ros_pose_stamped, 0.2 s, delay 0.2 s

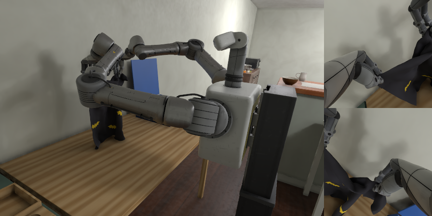R 779 -179 1192, 10 0 -100, 99 6 10, 0, tips 16 38 135, 25 52 135, 8 55 137, -11 51 132. L 780 33 1192, 10 0 -99, -98 17 -10, 0, tips 17 -39 135, 26 -52 135, 5 -54 136, -11 -51 132. Base. Camera -94 855 1426, 44 -84 -31, -87 -49 7
right_pose: {position: {x: 0.7793, y: -0.1791, z: 1.1924}, orientation: {x: 0.683, y: 0.729, z: 0.035, w: 0.035}}
right_gripper: {position: 0.0000}
right_thumb: {thumb_x: 0.0164, thumb_y: 0.0382, thumb_z: 0.1352}
right_index: {index_x: 0.0253, index_y: 0.0522, index_z: 0.1351}
right_middle: {middle_x: 0.0077, middle_y: 0.0548, middle_z: 0.1370}
right_ring: {ring_x: -0.0111, ring_y: 0.0515, ring_z: 0.1317}
left_pose: {position: {x: 0.7798, y: 0.0325, z: 1.1923}, orientation: {x: -0.642, y: 0.765, z: -0.032, w: 0.040}}
left_gripper: {position: 0.0000}
left_thumb: {thumb_x: 0.0165, thumb_y: -0.0386, thumb_z: 0.1350}
left_index: {index_x: 0.0257, index_y: -0.0524, index_z: 0.1352}
left_middle: {middle_x: 0.0055, middle_y: -0.0540, middle_z: 0.1364}
left_ring: {ring_x: -0.0113, ring_y: -0.0513, ring_z: 0.1316}
base: {forward: 0.0000, left: 0.0000, turn_left: 0.000}

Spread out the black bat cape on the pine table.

right_pose: {position: {x: 0.7457, y: -0.1641, z: 1.1563}, orientation: {x: 0.684, y: 0.729, z: 0.012, w: 0.013}}
right_thumb: {thumb_x: 0.0233, thumb_y: 0.0847, thumb_z: 0.1102}
right_index: {index_x: 0.0175, index_y: 0.0288, index_z: 0.1223}
right_middle: {middle_x: 0.0048, middle_y: 0.0379, middle_z: 0.1272}
right_ring: {ring_x: -0.0111, ring_y: 0.0514, ring_z: 0.1317}
left_pose: {position: {x: 0.7461, y: 0.0476, z: 1.1567}, orientation: {x: -0.643, y: 0.766, z: -0.010, w: 0.012}}
left_thumb: {thumb_x: 0.0231, thumb_y: -0.0844, thumb_z: 0.1106}
left_index: {index_x: 0.0175, index_y: -0.0286, index_z: 0.1223}
left_middle: {middle_x: 0.0054, middle_y: -0.0381, middle_z: 0.1274}
